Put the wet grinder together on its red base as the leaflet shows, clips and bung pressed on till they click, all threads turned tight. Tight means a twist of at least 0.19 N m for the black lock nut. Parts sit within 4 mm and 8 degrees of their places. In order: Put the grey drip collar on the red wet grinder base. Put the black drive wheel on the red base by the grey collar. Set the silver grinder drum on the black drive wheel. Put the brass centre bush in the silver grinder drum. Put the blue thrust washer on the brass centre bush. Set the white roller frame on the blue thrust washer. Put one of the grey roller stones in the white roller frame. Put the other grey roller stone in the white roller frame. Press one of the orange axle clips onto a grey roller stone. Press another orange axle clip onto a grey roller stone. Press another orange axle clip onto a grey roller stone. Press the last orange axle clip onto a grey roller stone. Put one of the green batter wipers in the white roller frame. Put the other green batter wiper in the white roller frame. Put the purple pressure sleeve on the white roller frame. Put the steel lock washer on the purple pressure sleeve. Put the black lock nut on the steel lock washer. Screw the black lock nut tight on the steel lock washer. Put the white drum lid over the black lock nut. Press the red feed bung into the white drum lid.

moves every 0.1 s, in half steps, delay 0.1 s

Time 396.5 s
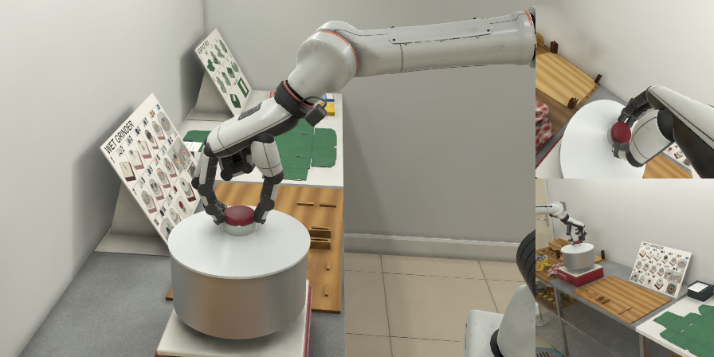C524 R490616477498600501401498512042t521532676i534596678m509596677r486560579l469559572e627550470

R502536501
R502528501
R502520501
R502512501
R502504501
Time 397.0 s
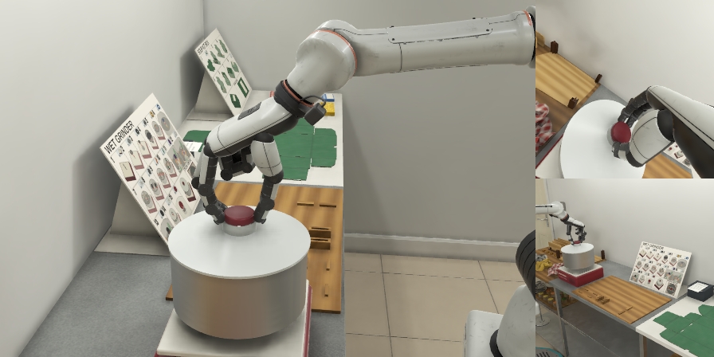C524 R490616477499600501401499512042t522532676i534596678m509596677r486560579l469559572e627550470

R502500501
R502496501
hold
hold
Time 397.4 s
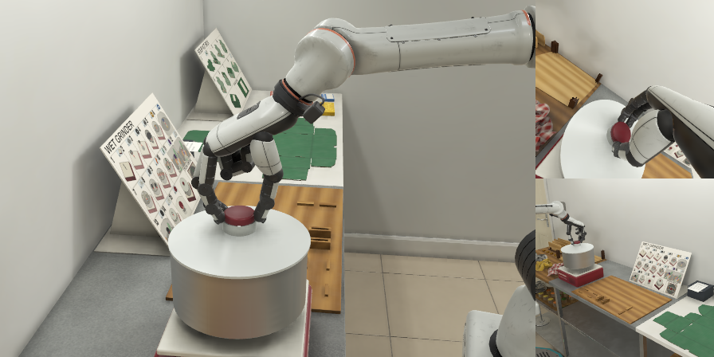C524 R490616477500600501401500512043t522532676i534596678m509596678r486560579l469559572e627550470

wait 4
R502494501
R502492501
R501492503
R501494503
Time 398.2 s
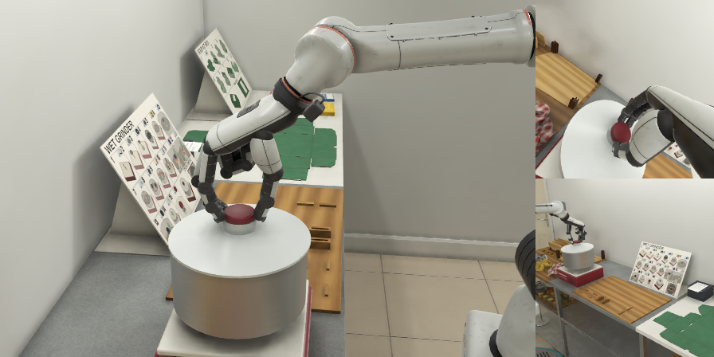C524 R490615477500600501401500512043t522532676i534596678m509596678r486560579l469559572e627550470

R502496501
hold
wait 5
R502502501
R502506501
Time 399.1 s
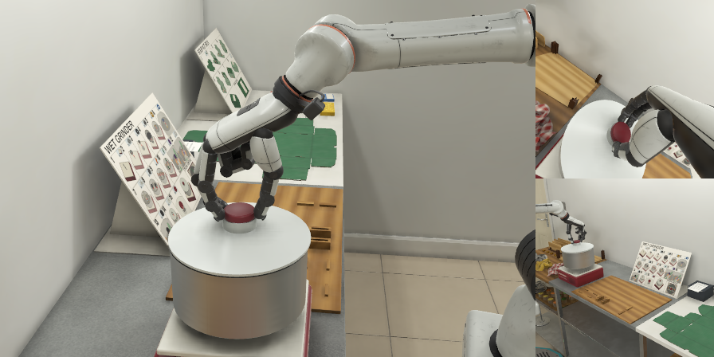C524 R490615477500600501401500512043t522532676i534596678m509596678r486560579l469559572e627550470

hold
R502502501
hold
hold
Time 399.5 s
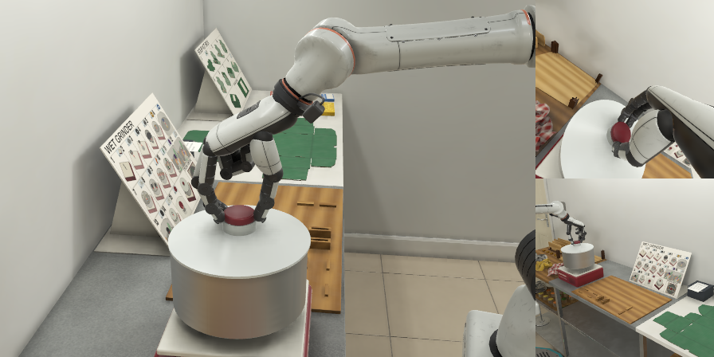C524 R490616477500600501401499512043t522532676i534596678m509596678r486560579l469559572e627550470

hold
Rt501519496i499490498m500491497
Rt500499500i500499500m500499500
Ri500501500m500501500
Rt500499500i500502500m500502500
Rt500499500i500502500m500502500
Rt500498500i500502500m500502500
